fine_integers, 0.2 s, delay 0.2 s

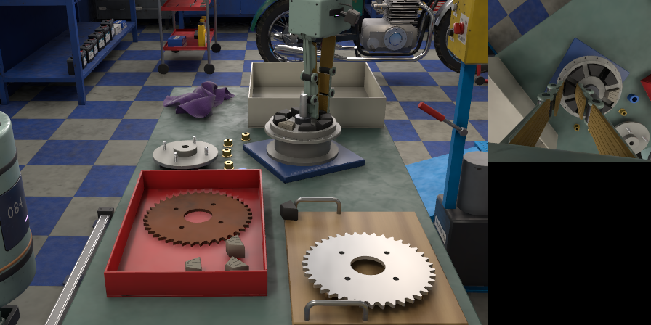R 744 254 113, 0 0 -100, -64 -77 0, 29. Camera 635 -1069 561, -4 91 -41, 100 4 -1
74402,25355,11314,-29538,10665,-15,2945

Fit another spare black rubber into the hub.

74541,25439,13067,-29570,10701,-43,2953
